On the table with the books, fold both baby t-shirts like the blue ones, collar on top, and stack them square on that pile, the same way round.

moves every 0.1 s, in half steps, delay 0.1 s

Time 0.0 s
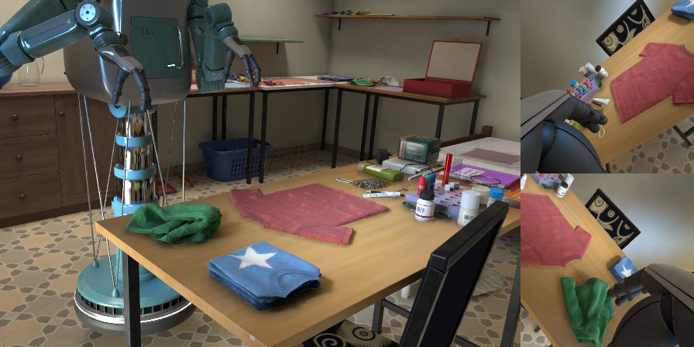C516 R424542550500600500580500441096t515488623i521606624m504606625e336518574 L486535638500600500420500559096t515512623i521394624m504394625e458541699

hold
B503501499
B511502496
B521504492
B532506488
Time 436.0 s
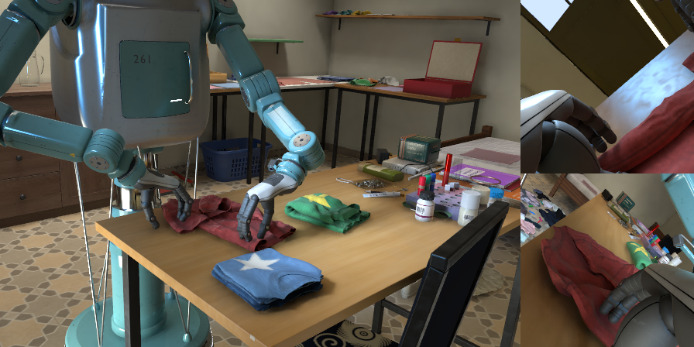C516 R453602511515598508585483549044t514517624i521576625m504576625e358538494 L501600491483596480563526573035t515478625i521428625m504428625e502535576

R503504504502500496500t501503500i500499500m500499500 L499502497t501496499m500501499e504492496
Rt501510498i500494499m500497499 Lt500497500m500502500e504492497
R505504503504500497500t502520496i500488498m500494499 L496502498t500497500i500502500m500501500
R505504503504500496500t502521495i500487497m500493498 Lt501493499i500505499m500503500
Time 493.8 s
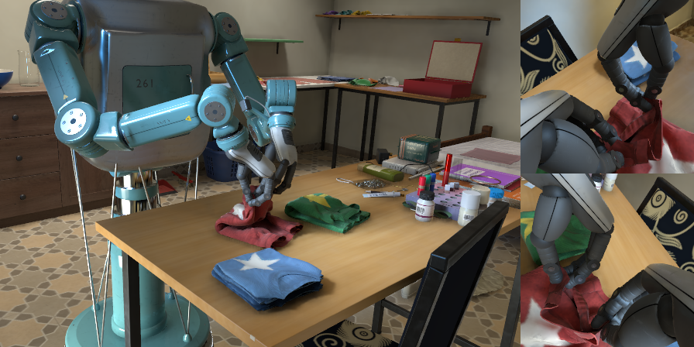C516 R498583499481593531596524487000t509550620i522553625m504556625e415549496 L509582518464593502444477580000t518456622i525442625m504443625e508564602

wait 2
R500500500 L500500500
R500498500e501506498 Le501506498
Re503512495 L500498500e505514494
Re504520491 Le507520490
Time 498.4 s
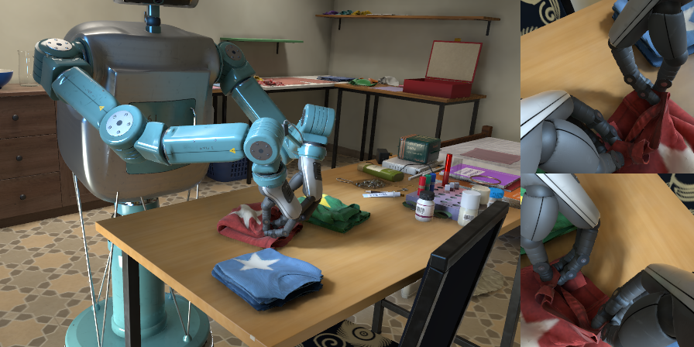C516 R508595492459579545586550490000t509550620i522553625m504556625e438549491 L519596513442580514446449566000t517457622i525442625m504443625e524573589

hold
hold
hold
hold
R500500500499500497500t509516492i498484492m500490495e494496490 L500500500498500499500t501480491i496516494m500507497
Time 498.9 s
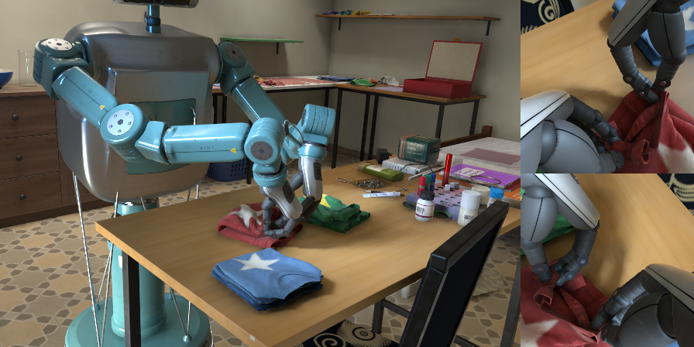C516 R509595492459579545586550490000t509550620i522553625m504556625e439549491 L519596513441580515446448566000t517457622i525442625m504443625e524573589

R500500500497500496500t508505499i499492497m500495498e488498487 L502500501497500496500t501482492i496515495
R501498498496500494500t506491504i499502500m500500499 L503498499496500494500t500488495i496511496m500505498
R502498501496500494500t506486505i500505501m501502500 L503498499495502493500t499500500i497503499m501500500
R501496498496502491500t506481505i499509501m501505500 L503496499493502492500t499509501i499497500m501496500
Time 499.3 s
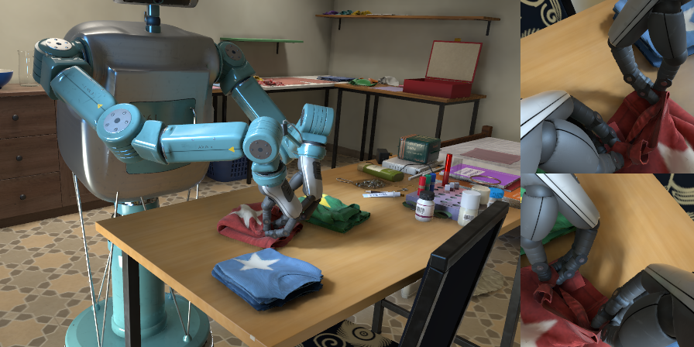C516 R509595492461581544587548489000t509549620i522553625m503557625e437549489 L519595513443581513445450567000t516457623i523442625m504443625e524573590

R501496498494502490500t507487503i499504500m500502500 L503496499494502490500t499509501i500498500m500497500
R503496499494500490500t503489500i500507499m500505500 L504496497494502490500t499513501i500494500m500494500
R504496497494498490500t501499500i500501500m500501500 L504496496494502490500t500506501i500497500m500497500
R506496496495498488500t499498499i500504500m500505500 L506498496492502489500t500505500i500495500m500496500
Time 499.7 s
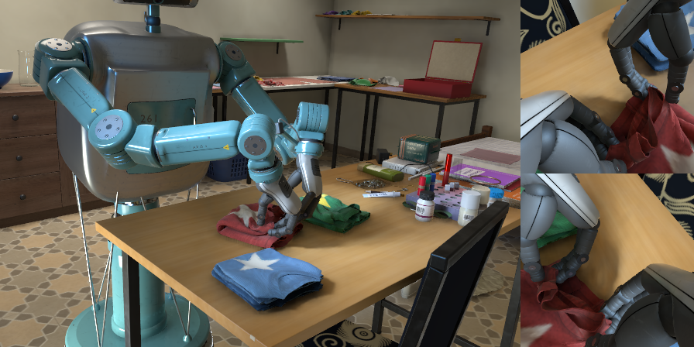C516 R510595491467586540590541486017t516530625i521562625m504561625e433552487 L520595513450586510442458570015t515469624i521439625m504438625e524573592

R506498496495498488500i500502500 L506498496492502489500t500502500m500497500
R507498495492500489500t499497500i500503500m500505500 L509498496493502487500t500503500i500497500m500497500
R510498494492500489500m500502500 L513496493493502487500t500503500i500497500m500497500
R513498493493498487500t500497500i500503500m500503500 L513498491493504487500
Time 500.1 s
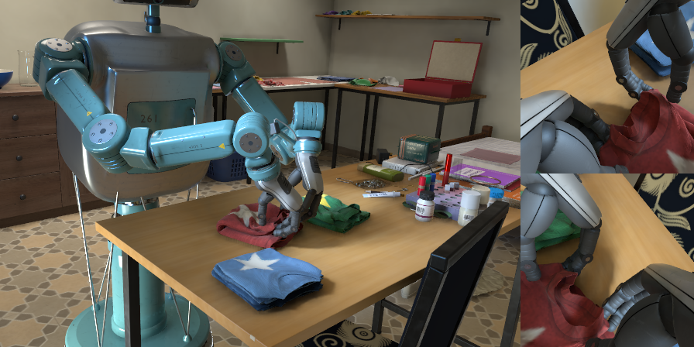C516 R511594490474590535594532485022t515528624i521565625m504566625e430554486 L522594512457590506440467573022t515472624i521435625m504435625e525574593

R513498491493498487500t500498500 L515498492491504487500t500502500i500498500m500498500
R513496491491498487500t500498500i500502500m500502500 L515498492491504487500
R513496491491498487500 L515496492491504487500i500499500m500498500
R514496489491498487500i500501500m500501500 L518496491494504486500t500501500
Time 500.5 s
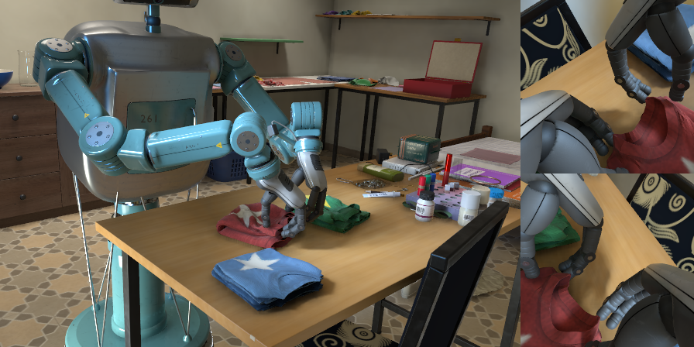C516 R514594488483594529596522485027t515526625i521568625m504568625e429555486 L526594510466594501440477577027t515474624i521432625m504432625e526573594

R515494487491498487500t500499500 L521494488494506486500
R516492486488498487500 L524492487492506485500
R516490486488496487500t500499500i500501500m500501500 L526490488492504485500t500501500i500499500
R513488487488496487500 L521488493492504485500
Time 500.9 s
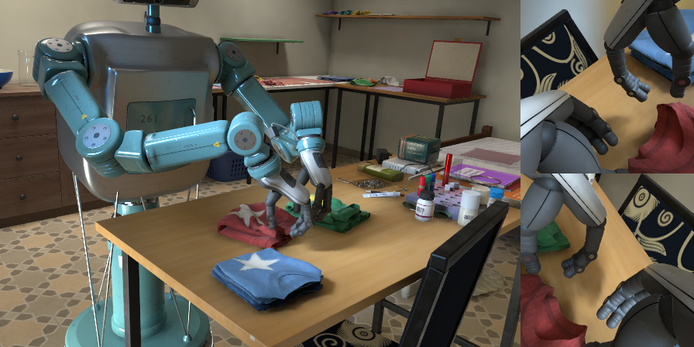C516 R518593485490597523598514485029t515525625i521569625m504569625e428555485 L530593507475597498441487579028t515475624i521432625m504431625e527573595

R511488487488496487500t500499500i500501500m500501500 L519486498495506484500t500502500i500498500m500499500
R506486487488494487500t500499500 L515484505496508485500
R501480485487492489500t500498500i500502500m500502500 L512480513496510485500t500502500i500498500m500498500
R496474482487490489500 L510476516496510482500
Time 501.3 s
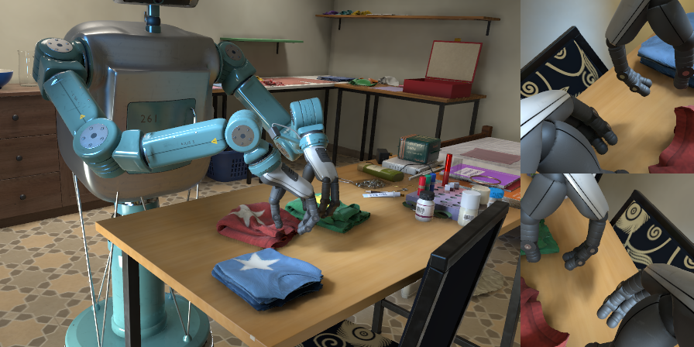C516 R520589482499599513599502489031t515524625i521570625m504570625e426555484 L535589507488599495444498583031t515476624i521430625m504430625e529571597

R491472482487488489500t500498500i500502500m500502500 L512472517497512483500t501502500i500498500m500498500
R489472481487488489500t500498500 L512472517498512486500
R488474483488488492500i500501500m500501500 L512474517498512486500
R489480486492490494500 L507480513496508489500
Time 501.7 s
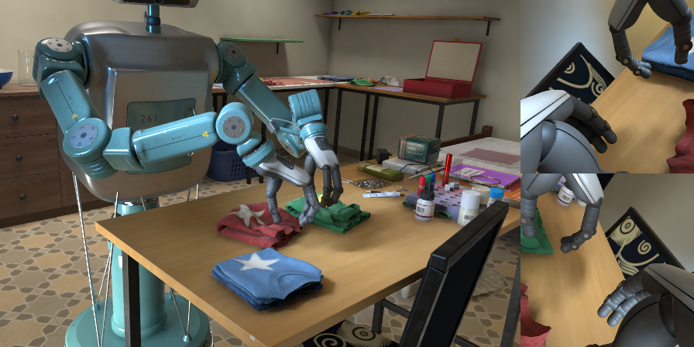C516 R519584478506600504600494497035t515522624i521572625m504572625e422555480 L538584511499600493451506587035t515478624i521428625m504428625e533569601

R492486489496494496500 L504486509499506493500
L503494504
hold
R500500500
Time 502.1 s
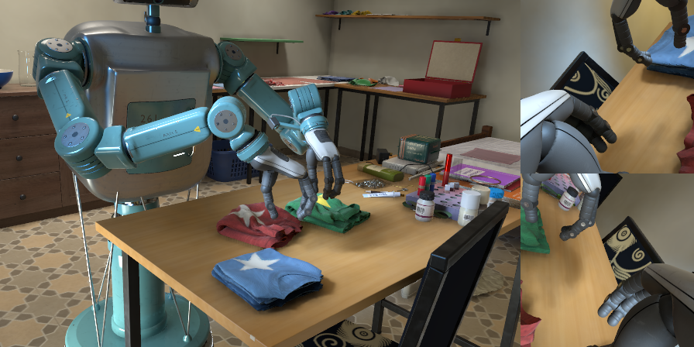C516 R518581476509600501600491501036t515522624i521572625m504572625e421555479 L539581512503600492455509589035t515478624i521428625m504428625e534568602

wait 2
R496500503500498500500t500499500i500501500m500501500 L496500503498500499500t500501500i500499500m500499500
R493502505498496499500t500497500i500502500m500502500 L493500505498502499500t500503500i500497500m500497500
R487502512499492497500i500503500m500503500 L487502509498506499500
R481504515499490497500i500502500m500502500 L480504513498508499500t500503500i500497500m500497500
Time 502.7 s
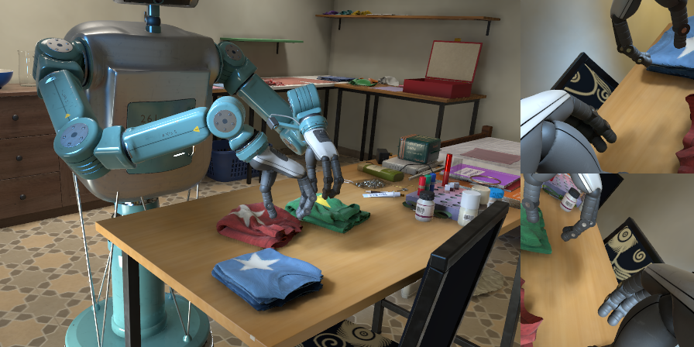C516 R517581477509600501600491504039t515520624i521573625m504574625e419555479 L538581513504600491456510589038t515480624i521426625m504426625e533569604

R478504518500488496500t501496500i500504500m500504500 L475506514496508498500t500504500i500497500m500497500
R476504521500486496500t501498500i500502500m500502500 L472504515495508497500m500497500
R475506523500486496500t500495500i500505500m500505500 L471506517495510497500t500505500i500496500m500496500
R475506523500486496500t500498500i500502500m500502500 L471506517496510498500t500503500i500498500
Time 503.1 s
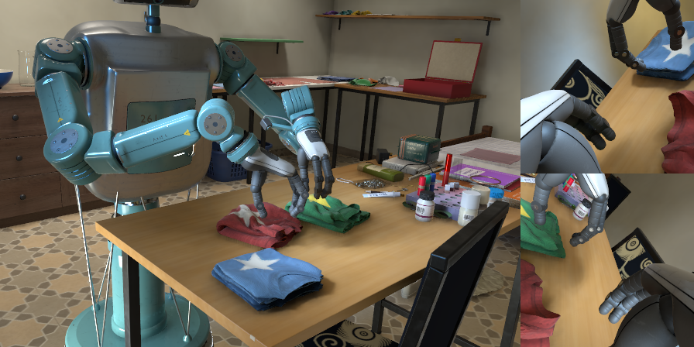C516 R512582481512599502598488513045t515517624i521577625m504577625e414559478 L533582516505599488462513592046t515484624i521423625m504423625e532571609

R476508521502486496500t500495500i500504500m500504500 L472508515496508498500t500504500i500496500m500496500
R479508521502486496500t500498500i500502500m500501500e474508494 L471508513496508498500m500498500
R480510521502488496500t500496500i500503500m500503500 L474510512496508498500t500503500i500496500m500497500
R482512522502488496500t500498500 L475514510497506501500i500498500
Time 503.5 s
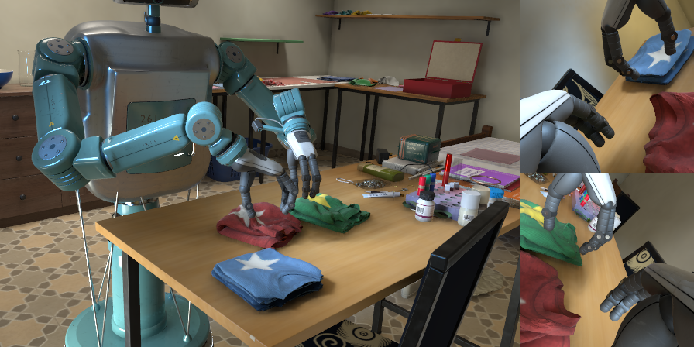C516 R507584485515599504596485522053t515513625i521581625m504581625e409561477 L527584519505599485468516593054t515488624i521419625m504419625e531573613

R482518522502486496500t500497500i500503500m500503500 L474518507497506501500t500503500i500497500m500497500
R482522522503486495500 L471520508496506498500
R482522522503486495500t500498500i500502500m500502500 L472522506496506498500t500503500i500498500m500497500
R485522521502488496500t500498500i500502500m500502500 L472524506496506500500
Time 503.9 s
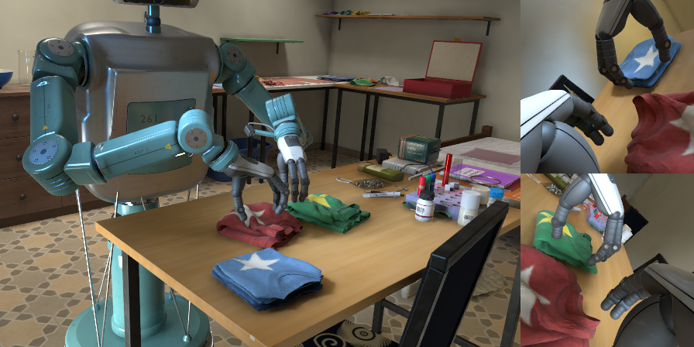C516 R504587490517598506594482530058t515511625i521583625m504583625e405564478 L522587520505598483472518594059t515490624i522416625m504416625e529575616

R487522521501488498500i500501500 L477522506497506501500t500502500i500498500
R488520519501490498500 L479520505498504499500m500499500
R492516512501494498500 L486514502498502499500
R495510506501496498500 L490510502498502499500
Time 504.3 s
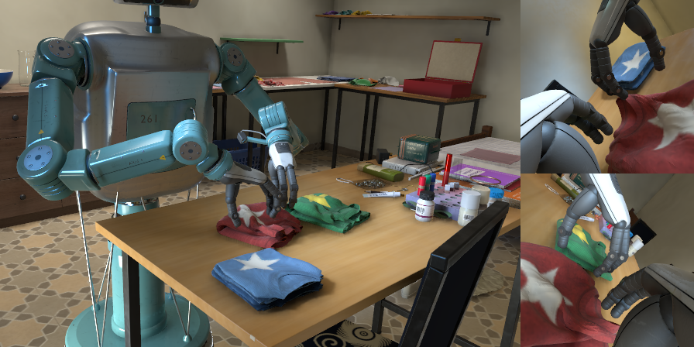C516 R501592494519598508590479538061t515509625i521585625m504585625e402567479 L516592521505598480476521595063t515492624i522414625m504414625e526578619

R496504503
hold
hold
hold
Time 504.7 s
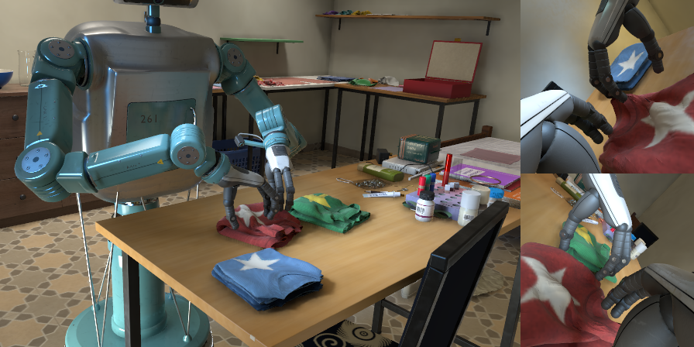C516 R500593495520598509589478539061t515509625i521585625m504585625e401567480 L516593522505598479476521595063t515492624i522414625m504414625e526578620

R500504500 L500504500
R500508500 L500508500t500501500i500499500m500499500
R500514500 L500514500
R500520500 L499518502502500501500t500502500m500498500
R500524500 L499522502
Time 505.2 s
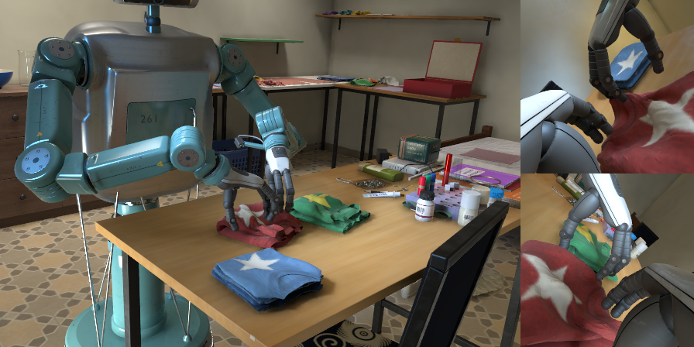C516 R500595495520598509589478539061t515509625i521585625m504585625e401568480 L516595521505598479476521595065t515493624i522413625m504413625e525578621

R500524500t500499500i500501500 L499524502i499499500
R500522500 L499524502
R500520500 L500520500
R500516500 L500516500i500499500
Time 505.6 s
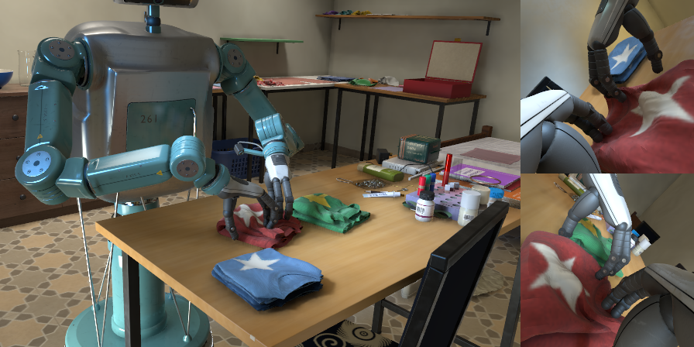C516 R500600495520598509589478539062t515508625i521585625m504585625e400570482 L515600522505598480476521595067t515494624i521412625m504412625e524579622

R500510500t500501500i500498500m500499500 L500510500t500499500i500501500m500501500
R502504501t500504500 L501506498
R504504502501500498500t501509500i500495500m500497500 L502504496498500499500t500497500i500503500m500503500e504496500
Rt501517498i500490499m500494499 L503504495t501495500m500501500
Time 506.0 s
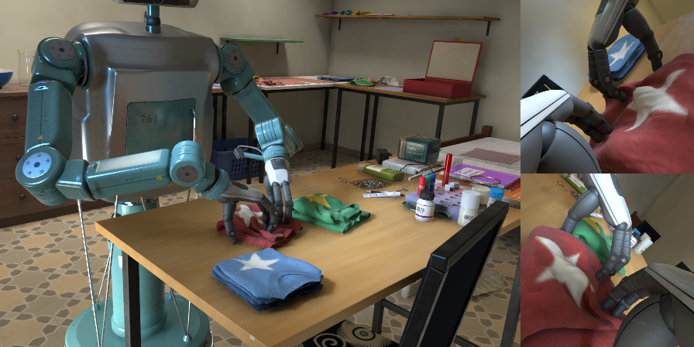C516 R500601495520598509589478539061t515508625i521584625m504585625e400570482 L515601522505598480476520595067t515494624i521413625m504412625e523580623

R504502502502500496500t501517498i500489499m500493499 L503504495496500498500t501489500i500506500m500502500
R505502503502500496500t501515498i500489499m500492499 L500504496496500500500t501481500i500511500m500505500
R504500502502500496500t499493501i500503501m500499501 L500504496496500500500t501481499i500512500m500507500
R504500502502500496500 L501502494496500500500t501477496i500515498m500510499
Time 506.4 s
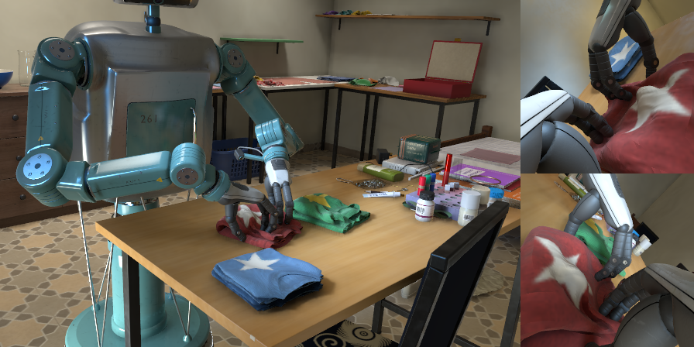C516 R501602496522597510589476539032t516528623i521572625m504577624e400571483 L516602521505597478477523595047t516482624i521421625m504417625e524579623

R504500500502500496500t499490502i500504501m500500501 L500500496496500498500t501487497m500509499
R504500502502500496500t500495501 L502500496496500498500t500495499i500506499m500507499
R502502501502500496500t500499500i500497500m500497500 L502500496496500500500t500502501m500505500
R502504501503500495500t500505499i500497499 L502500496494500499500t499506502i500498501m500501501
